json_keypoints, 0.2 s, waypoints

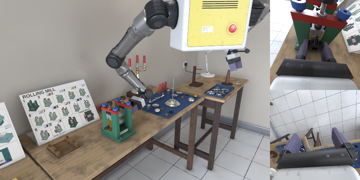R 327 -422 321, -31 -21 -93, -57 82 0, 94. L 210 356 122, -60 73 -31, 77 63 0, 41. Base. Camera -878 466 625, 94 -13 -32, -14 -99 -2
{"right": {"points": [363.5, -396.4, 431.8, 359.2, -468.8, 320.4, 293.9, -375.4, 320.6]}, "left": {"points": [282.1, 268.0, 159.2, 233.2, 375.4, 121.6, 186.4, 337.0, 121.7]}, "base": [0.0, 0.0, 0.000]}

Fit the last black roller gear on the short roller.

{"right": {"points": [363.1, -397.0, 431.6, 358.7, -469.1, 320.1, 294.1, -375.2, 320.2]}, "left": {"points": [278.6, 272.5, 159.2, 226.0, 376.7, 121.7, 186.8, 344.7, 121.7]}, "base": [-0.1, 0.0, 0.000]}
